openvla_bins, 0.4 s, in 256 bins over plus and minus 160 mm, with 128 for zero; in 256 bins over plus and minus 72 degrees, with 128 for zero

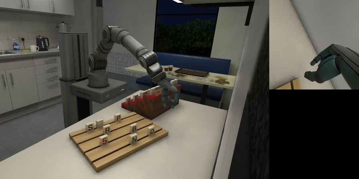R 150 70 748, -8 98 17, 96 12 -26, 11, tips 12 23 105, 13 56 106, 6 37 62. Base. Camera 1274, 4 -95 -32

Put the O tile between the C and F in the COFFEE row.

83 159 99 125 165 143 33 128 128 128 128 128 128 128 128 128 128 128 128
